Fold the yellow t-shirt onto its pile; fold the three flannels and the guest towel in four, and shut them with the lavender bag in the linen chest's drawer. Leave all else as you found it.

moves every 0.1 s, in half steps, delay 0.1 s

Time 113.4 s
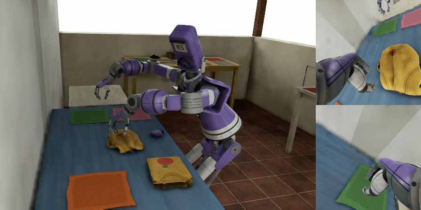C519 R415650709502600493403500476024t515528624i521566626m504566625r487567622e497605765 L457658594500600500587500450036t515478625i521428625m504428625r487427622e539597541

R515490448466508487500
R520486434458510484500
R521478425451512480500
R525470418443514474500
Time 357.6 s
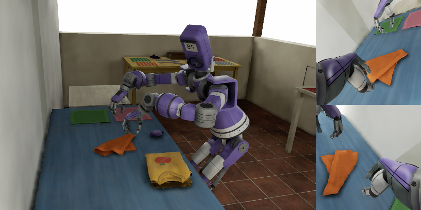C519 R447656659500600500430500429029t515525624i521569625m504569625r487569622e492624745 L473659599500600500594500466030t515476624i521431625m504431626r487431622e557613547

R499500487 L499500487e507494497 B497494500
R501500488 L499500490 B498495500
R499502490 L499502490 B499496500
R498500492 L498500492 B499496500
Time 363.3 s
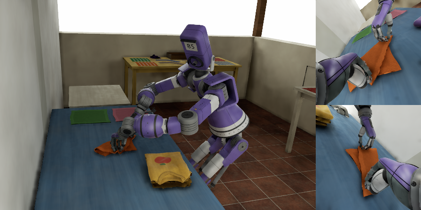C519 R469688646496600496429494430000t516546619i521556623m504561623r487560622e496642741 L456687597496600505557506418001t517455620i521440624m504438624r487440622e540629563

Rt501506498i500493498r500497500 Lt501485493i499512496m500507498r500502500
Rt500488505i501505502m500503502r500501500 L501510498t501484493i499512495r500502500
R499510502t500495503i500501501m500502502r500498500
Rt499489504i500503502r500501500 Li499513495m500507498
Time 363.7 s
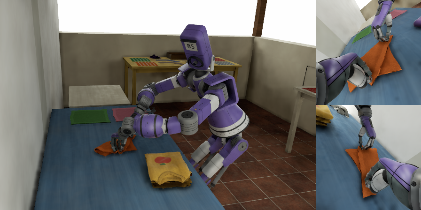C519 R469688646496600496429494429000t516543622i521556624m504559624r487559622e496642741 L456687598496600505557506418000t517455621i521441624m504439624r487442622e540629563

Rt500499501i500502501r500497500 L499508497r500501500
R499510502t501510497i500496499m500499500r500497500 Lt502484492
Rt503521491i500491496m500496498 L499510497
R499508502t503522490i499489496m500495498r500497499
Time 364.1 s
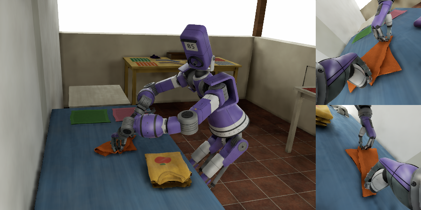C519 R469688646496600496429494430000t515546621i521555624m504557623r487557622e496642741 L456687598497600505557506418000t516455621i520441624m504440624r487444622e540629563

L499508497
R500510500i499489495m500496499
Rt504516492i500488495m500496499r500498500
R500500500500500500500t501489504i501501501m500500502r500501500 L498502499500500500500i500514495
R500500500t502500501i500499500m500502501r500498500
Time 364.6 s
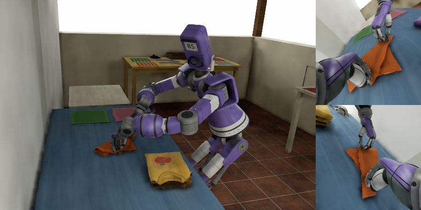C519 R469687646496600496429494429000t514547621i521555624m504556624r487556622e496642741 L456687598496600505557506418000t516455621i520441624m504440624r487444622e540629563

Rt503511495i499492497m501498499 Lt502483492
Rt504523489i499487494m501495497 Lm500507498r500501500
Rm500495498
R499500502t504515493i499489496m500497499 L498500499
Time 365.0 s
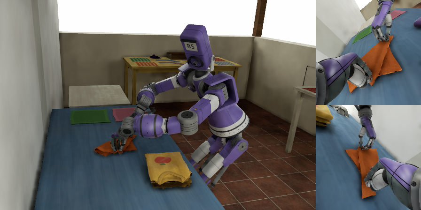C519 R469687646496600496429494429000t514549621i522554624m504556623r487554622e496642741 L456687598496600505557506418000t517456621i521441625m504440624r487444622e540629563

R497490501501500498500t501488504i499502501m500500502r501502500 L498488499498498499500t502482492i499514495
R494478501502498497500m500500503r501503500 L496474499497496498500
R492462502503498495500t501490503i499501501 L494460498495494497500m501508497r500501500
R487448506506498494500m499500500r500501500 L493450500494494494500t502481491i500515494
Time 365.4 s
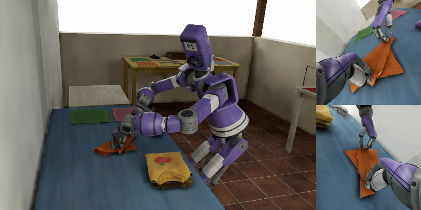C519 R468683646498600497430496429002t515539624i521556625m504556626r488557622e494640740 L455682598498600503559504419000t516455622i520441625m504441625r487445622e540627563

R484442506505498496500m500500499 L490442501494494494500
R480440508504496498500 L486440503495492497500i499516494r500501500
R476444511502496497500 L485444504498492499500m500508497
R471444512501496498500e489462505 L484446506500492500500e488468504
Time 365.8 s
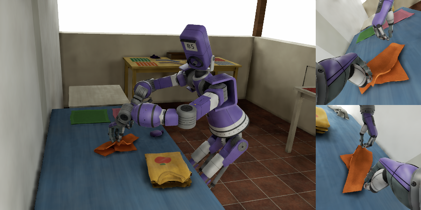C519 R464670648500600500432500427003t515538624i521556626m504556625r488557622e491633740 L453670598500600500563500422000t516456622i521441625m504441625r487446622e537620563

R467448514500494500500e492464509 L480448508500492500500
R463448516500494500500 L476446511500492500500
R460452521500494500500 L476452515500492500500m501508497
R454452522500494500500 L472452517500490500500
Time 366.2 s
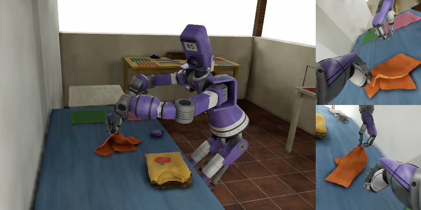C519 R456659652500600500435500424003t515538624i521556626m504556625r488557622e490626742 L448659600500600500568500426000t516456622i520441625m504441625r487446622e534614565

R454454522500494500500 L470454521500490500500t502480491
R453454524500494500500 L470452523500492500500t502480490m500508496r500501500
R452456526500494500500 L472454524499492502500i500516494
R449456526500492500500 L472456524499490502500t502480491
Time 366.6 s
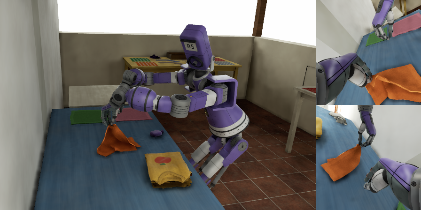C519 R447651656501600500438501422003t515538624i521556626m504556625r488557622e489622742 L443650604501600500572499430000t516456622i520441625m504441625r487447622e530611569

R451456523500492500500 L473458523500490500500t502481491
R451454523500492500500 L473456523500490500500i499515494m501508497e476468529
R453456524499492502500 L476456522500490500500t501483492e482464527
R455458525499494502500 L478458522501490503500t501484493i499513495m501507497e482474524
